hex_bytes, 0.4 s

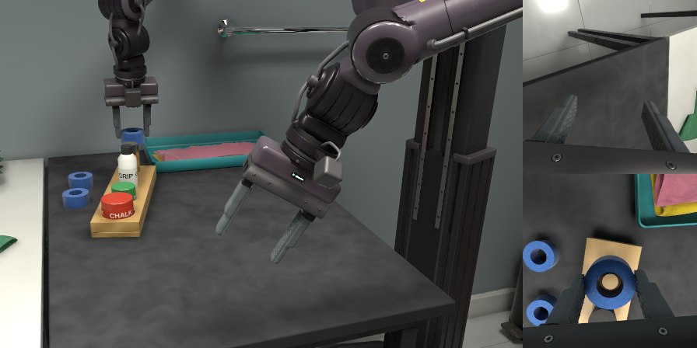R -281 357 1228, -6 98 17, 95 0 32, 51. L -5 326 645, -49 87 -2, -87 -49 -4, 70. Base. Camera 487, 1 35 94, 100 -2 0

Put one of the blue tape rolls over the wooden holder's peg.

784804AA380080080095F8008008008008008005DF800800800
